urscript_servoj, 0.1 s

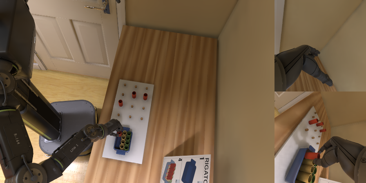R joints 52 73 -100 115 -11 -25 42, 437 -279 94, 45 -25 -86, 55 84 4, 10, tips 13 22 105, 13 51 106, 5 38 54, -8 36 47, -18 35 43. L joints 139 50 -120 138 -133 74 6, 506 135 530, 74 -57 -34, -54 -82 19, 81, tips 13 10 103, 18 -89 104, 3 -89 105, -11 -90 102, -24 -88 86. Torso joints 925. Camera 476 -567 1165, 6 42 -91, 100 -9 2
servoj([0.9133, 1.2721, -1.7522, 2.0131, -0.1906, -0.4408, 0.7370]) # right
rq_move(224) # right
set_thumb([0.013, 0.022, 0.105]) # right
set_index([0.013, 0.051, 0.106]) # right
set_middle([0.005, 0.038, 0.054]) # right
set_ring([-0.008, 0.036, 0.047]) # right
set_little([-0.018, 0.035, 0.043]) # right
servoj([2.4175, 0.8775, -2.0897, 2.4155, -2.3132, 1.3002, 0.0969]) # left
rq_move(0) # left
set_thumb([0.013, 0.010, 0.103]) # left
set_index([0.018, -0.089, 0.104]) # left
set_middle([0.003, -0.089, 0.105]) # left
set_ring([-0.011, -0.090, 0.102]) # left
set_little([-0.024, -0.088, 0.086]) # left
set_torso([0.925])

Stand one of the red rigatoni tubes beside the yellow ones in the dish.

servoj([0.8465, 1.2162, -1.7258, 1.9474, -0.2793, -0.4406, 0.8065]) # right
rq_move(255) # right
set_thumb([0.014, 0.028, 0.103]) # right
set_index([0.014, 0.045, 0.104]) # right
set_middle([0.005, 0.037, 0.055]) # right
set_ring([-0.008, 0.035, 0.049]) # right
set_little([-0.017, 0.034, 0.044]) # right
servoj([2.4175, 0.8781, -2.0899, 2.4163, -2.3140, 1.3005, 0.0974]) # left
